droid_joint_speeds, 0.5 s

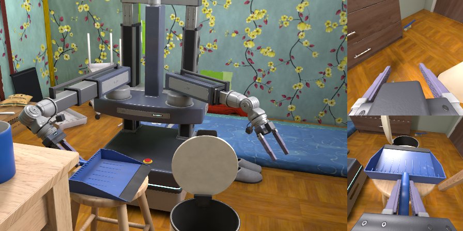R joints 6 124 128 49 -94 86, 699 -63 495, 1 75 -66, 100 -1 0, 22. L joints 55 5 24 0 -44 0, 394 662 485, 41 59 -70, 82 -58 0, 80. Torso joints 162. Camera 1692 503 1094, -92 -20 -35, -23 97 4

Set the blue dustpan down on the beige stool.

[0.00, 0.000, 0.000, 0.00, 0.00, 0.00, 0.38, 0.00, 0.000, 0.000, 0.00, 0.00, 0.00, 0.00, 0.000]
